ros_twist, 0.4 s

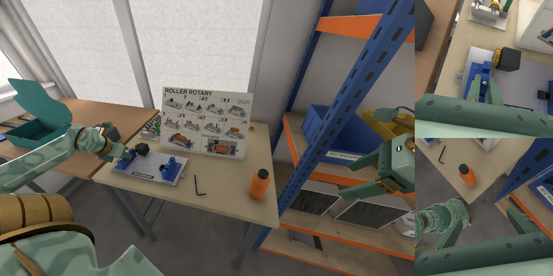R 503 -128 222, 9 35 -93, 98 -21 1, 98. L 341 584 51, 48 15 -86, 31 -95 1, 16. Base. Head 32 39. Camera 148 46 512, 66 42 -63, 53 -85 0

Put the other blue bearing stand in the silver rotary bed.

right_twist: {linear: {x: 0.000, y: 0.000, z: 0.000}, angular: {x: 0.00, y: 0.00, z: 0.00}}
right_gripper: {position: 0.098}
left_twist: {linear: {x: 0.000, y: 0.000, z: -0.002}, angular: {x: 0.00, y: 0.00, z: 0.00}}
left_gripper: {position: 0.031}
cmd_vel: {linear: {x: 0.000, y: 0.000}, angular: {z: 0.000}}
head: {pan: 0.00, tilt: 0.00}
